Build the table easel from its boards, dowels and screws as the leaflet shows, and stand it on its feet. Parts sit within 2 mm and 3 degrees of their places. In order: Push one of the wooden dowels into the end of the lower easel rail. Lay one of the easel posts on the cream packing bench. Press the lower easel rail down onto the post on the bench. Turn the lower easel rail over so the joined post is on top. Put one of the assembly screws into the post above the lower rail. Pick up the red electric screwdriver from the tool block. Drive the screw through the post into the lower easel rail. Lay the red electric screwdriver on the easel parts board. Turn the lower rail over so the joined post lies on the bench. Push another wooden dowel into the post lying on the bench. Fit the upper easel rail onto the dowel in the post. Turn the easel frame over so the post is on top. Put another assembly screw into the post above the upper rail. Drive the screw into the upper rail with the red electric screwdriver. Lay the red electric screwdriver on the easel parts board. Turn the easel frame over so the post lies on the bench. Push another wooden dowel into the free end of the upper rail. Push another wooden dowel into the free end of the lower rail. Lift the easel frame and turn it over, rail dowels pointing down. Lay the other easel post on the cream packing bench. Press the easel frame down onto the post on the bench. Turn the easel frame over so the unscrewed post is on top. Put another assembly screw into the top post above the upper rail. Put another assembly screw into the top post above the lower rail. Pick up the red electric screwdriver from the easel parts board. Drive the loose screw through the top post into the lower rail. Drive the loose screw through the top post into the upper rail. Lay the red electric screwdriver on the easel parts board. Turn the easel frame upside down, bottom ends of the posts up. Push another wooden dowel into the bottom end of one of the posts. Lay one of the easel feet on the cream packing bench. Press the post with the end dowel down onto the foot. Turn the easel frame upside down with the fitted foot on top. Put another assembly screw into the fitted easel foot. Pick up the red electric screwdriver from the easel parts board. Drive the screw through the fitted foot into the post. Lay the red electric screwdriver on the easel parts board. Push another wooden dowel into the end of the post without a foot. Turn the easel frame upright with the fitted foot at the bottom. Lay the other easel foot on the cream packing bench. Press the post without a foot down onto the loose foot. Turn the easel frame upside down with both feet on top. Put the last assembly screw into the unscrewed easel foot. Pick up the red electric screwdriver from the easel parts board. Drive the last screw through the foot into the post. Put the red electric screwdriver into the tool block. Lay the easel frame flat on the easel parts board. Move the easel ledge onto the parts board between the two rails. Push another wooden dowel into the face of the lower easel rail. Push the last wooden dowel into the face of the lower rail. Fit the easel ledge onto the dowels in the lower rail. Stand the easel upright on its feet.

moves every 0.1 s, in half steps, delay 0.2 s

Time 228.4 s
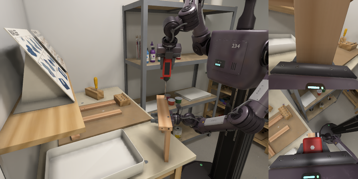C521 R546547444506591541599499488042e582457478 L528623448401501513513500599059e615584379

hold
hold
R502504499
hold
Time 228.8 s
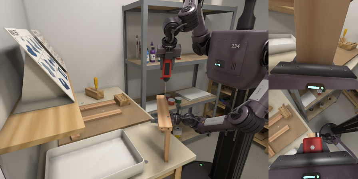C521 R546547444506591540599499488042e581457478 L528623448401501513513500599059e615584379

R502504499
R502506499
hold
R502506499
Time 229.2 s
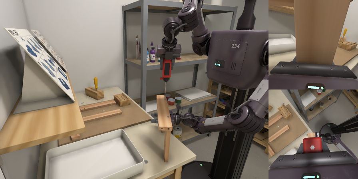C521 R546548444506591540599499488042e581457478 L528623448401501513513500599059e615584379

R501508497 L501500497
hold
R502510499
hold
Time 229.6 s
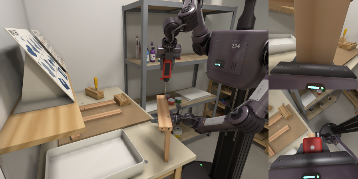C521 R546548444506591541599499488042e581457478 L528623448401501513513500599059e615584379

R500510500
R500510500
R502512499
R502512499
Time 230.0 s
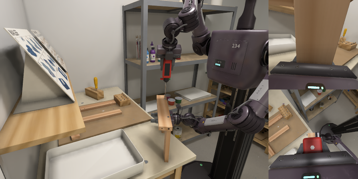C521 R546548444506591540599499488042e581458478 L528623448401501513513500599059e615584379

hold
R500512500
R500512500
R500512500
